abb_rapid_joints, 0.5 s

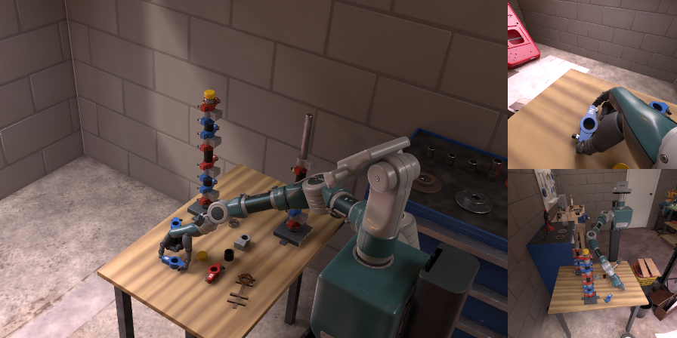R joints 69 34 -96 58 115 -22 4, 691 -104 20, -7 50 -86, 99 15 1, 52, tips 15 -1 125, 15 90 126, 6 43 73, -10 40 66, -21 39 59. Torso joints 648. Base. Camera -186 825 1248, 45 -69 -57, -81 -58 6
MoveAbsJ [68.6,33.9,-96.5,58.1,114.6,-22.2,4.1], vmax, fine, tool0;
g_MoveTo 52.3;
Set_thumb [14.9,-0.9,125.1];
Set_index [15.0,89.5,125.5];
Set_middle [6.1,43.3,73.3];
Set_ring [-9.7,40.4,65.6];
Set_little [-21.3,39.0,58.8];
Set_torso [648.2];
Set_base [0.0,0.0,0.0];

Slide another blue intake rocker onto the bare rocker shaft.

MoveAbsJ [71.0,35.5,-98.3,61.1,112.9,-22.0,8.0], vmax, fine, tool0;
g_MoveTo 35.3;
Set_thumb [15.7,22.5,125.8];
Set_index [16.1,66.8,124.9];
Set_middle [6.1,43.3,67.4];
Set_ring [-9.6,40.3,59.9];
Set_little [-20.5,39.5,54.7];
Set_base [0.0,0.1,0.0];
